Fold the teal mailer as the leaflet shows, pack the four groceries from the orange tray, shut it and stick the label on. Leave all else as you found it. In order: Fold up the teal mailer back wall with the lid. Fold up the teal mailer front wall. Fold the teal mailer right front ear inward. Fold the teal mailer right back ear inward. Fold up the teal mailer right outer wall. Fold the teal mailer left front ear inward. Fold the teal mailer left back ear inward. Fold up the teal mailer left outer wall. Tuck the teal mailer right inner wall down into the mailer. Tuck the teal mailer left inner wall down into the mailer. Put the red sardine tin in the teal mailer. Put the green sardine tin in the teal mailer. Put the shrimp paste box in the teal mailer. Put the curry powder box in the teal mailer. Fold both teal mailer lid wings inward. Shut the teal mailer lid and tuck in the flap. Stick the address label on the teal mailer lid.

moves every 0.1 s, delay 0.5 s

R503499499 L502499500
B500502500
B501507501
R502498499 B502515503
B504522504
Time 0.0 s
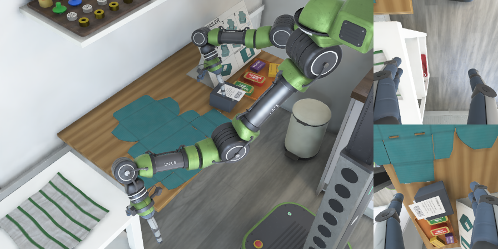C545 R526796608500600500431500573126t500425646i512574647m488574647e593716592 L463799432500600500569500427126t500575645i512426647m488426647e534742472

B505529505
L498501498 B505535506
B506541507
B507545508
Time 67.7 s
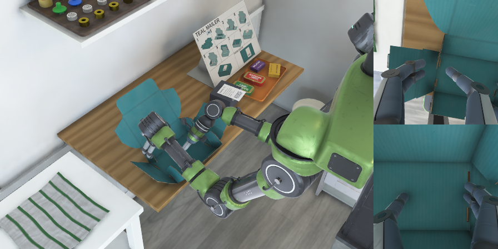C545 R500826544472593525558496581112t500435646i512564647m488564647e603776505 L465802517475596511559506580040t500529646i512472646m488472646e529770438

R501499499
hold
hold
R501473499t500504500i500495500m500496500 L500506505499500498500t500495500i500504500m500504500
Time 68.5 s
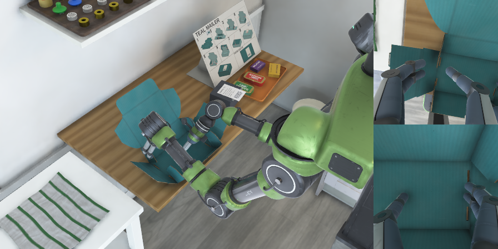C545 R500826544472593525558496581112t500435646i512564647m488564647e604776505 L466802517475596511559506580040t500529646i512472646m488472646e529770438

R562489453515512520500t500511500i500488500m500489500 L495520506500500500500t500495500i500504500m500504500
R566501449516513521500t500510500i500490500m500489500 L497514503t500495500i500504500m500504500
R562511452516512521500t500509500i500495500m500496500 Lt500495500i500504500m500504500
R540532462512509516500t500504500i500496500m500495500 Lt500495500i500504500m500504500
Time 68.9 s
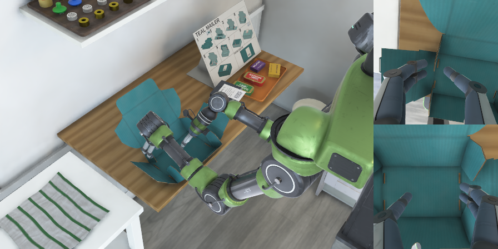C545 R502811542469591528560496580092t500444646i512553647m488554647e605777504 L465806520478597510560506580031t500524646i512476646m488476646e527768440

R516550475t500500499i500499500m500499500 Lt500495500i500504500m500504500
R501545487503501504500t500506499i500494499m500493499 Lt500495500i500504500m500504500
R498527494t500502500i500499500m500498500 Lt500495500i500504500m500504500
Rt500507499i500495499m500495499 Lt500495500i500504500m500504500
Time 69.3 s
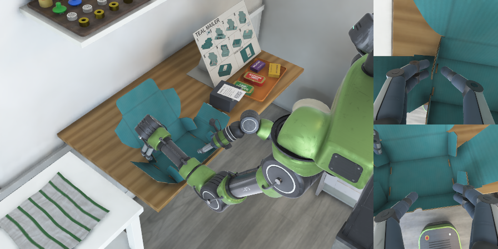C545 R522808527456576547571498570068t500456646i512541647m488542647e635783489 L463812522478597509560506580021t500518646i512480646m488480646e526767442

Rt500499500i500502500m500501500 Lt500495500i500504500m500504500
R502499498 L502498499t500495500i500504500m500504500
Li500504500m500505500
R499499499 L503500498503500503500t500499500i500504500m500500499
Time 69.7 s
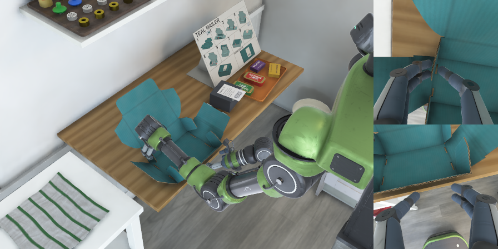C545 R528821519451567556575500566059t500461645i512537646m488538647e654781487 L463813522478597509560506580010t500512646i512485646m488485646e525766443

R495499498 L507503494508500509500t500500499i500505500m500500499
R493500496 L512505489512500514500t500491496i500505498m500506498
R492499495 L515507486514500517500t500483491i500510495m500513495
R492499495 L515508486515500518500t500478488i500514492m500517493
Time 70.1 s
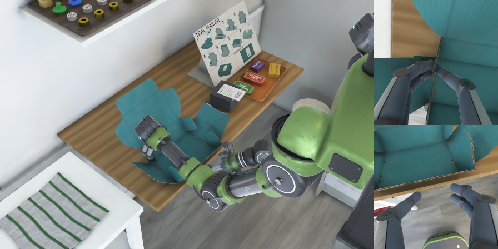C545 R528822519451567556575500566058t500462645i512537646m488537646e654781487 L463813522478597509560506580001t500507646i512489646m488488647e526766442

R492499495 L514509487516500519500i500515492
R492500496 L513511488516500519500i500515493
R492500496 L512512488516500519500t500481489
R491499495 L511513489516500518500
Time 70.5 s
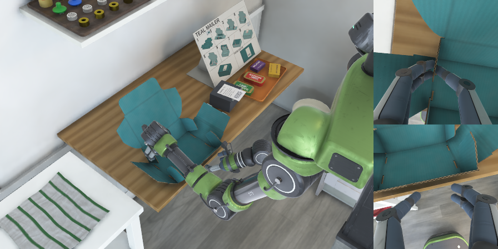C545 R526822518451567556575500566059t500461645i512538646m488538646e653781487 L465814521468593518560505580000t500506645i512491647m488489646e531771437

R491499495 L511515490516500518500
R493500496 L509514491514500515500
L506512493
L503509496504500505500
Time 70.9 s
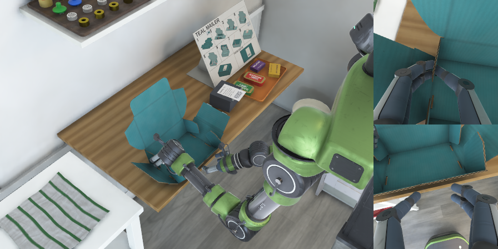C545 R523822517451567556575500566059t500461645i512538646m488538646e650781488 L469817517449579534559503581000t500504645i512491646m488489646e545779424

L501508498
L501508498
Lt500482490m500517492
hold
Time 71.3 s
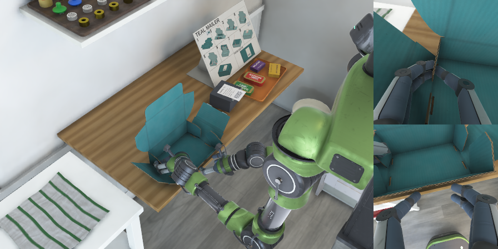C545 R521822515451567556575500566059t500461645i512538646m488538646e647782488 L472821514436561546559500581000t500504645i512491646m488489646e556782413

L501507499
hold
hold
hold
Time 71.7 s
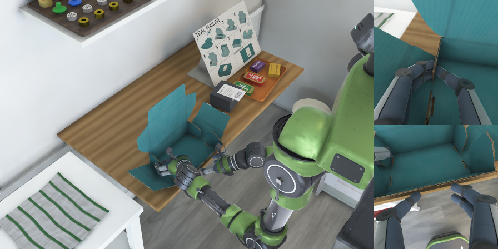C545 R520822515451567556575500566059t500461645i512538646m488538646e647782489 L472821514434558548559500581000t500504644i512491646m488489646e558782411

hold
R499500500
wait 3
R496495503
R492491506500499500500
R489488509
R488489510
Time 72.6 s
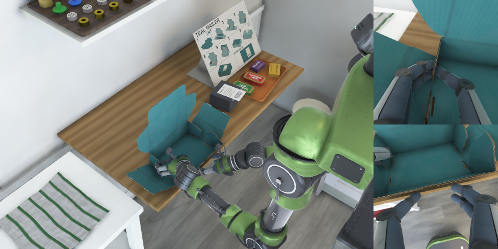C545 R520822515451567556575500566059t500461645i512538646m488538646e647782489 L472821514434558548559500581000t500504645i512491646m488490646e558782411

R488491510 L501506499500499500500
R489494509 L502506499501499502500t500483491i500515493m500518492
R493497507 L502506500503499504500
L503506500505499506500
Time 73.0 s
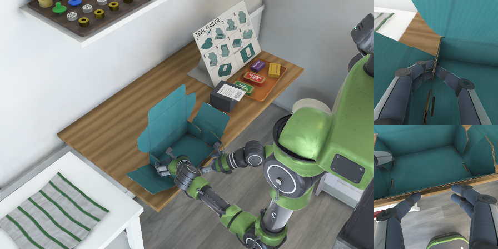C545 R519821516450567555575500567059t500461645i512538646m488538646e646782489 L472821514434557548559500581000t500504645i512491646m488490646e558782411

L503507500506500507500
L503507500506500507500
Rt500498500 L502506499504500505500
hold
